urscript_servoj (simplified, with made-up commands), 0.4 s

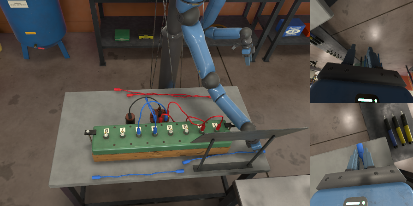R joints 16 38 43 29 -56 114, 736 -306 837, 53 27 -81, 60 -79 12, 17. L joints -1 -20 138 -5 -93 10, 382 228 931, 42 7 -90, -17 98 0, 36. Torso joints 706. Base. Camera 602 -1191 2038, -35 50 -79, 78 62 5
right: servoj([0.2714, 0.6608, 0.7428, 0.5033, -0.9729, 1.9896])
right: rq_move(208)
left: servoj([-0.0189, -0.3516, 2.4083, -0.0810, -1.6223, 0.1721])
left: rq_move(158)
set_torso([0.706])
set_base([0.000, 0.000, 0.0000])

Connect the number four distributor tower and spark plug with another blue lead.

right: servoj([0.2717, 0.6471, 0.7960, 0.4924, -1.0079, 2.0112])
right: rq_move(255)
set_base([0.000, 0.000, -0.0001])
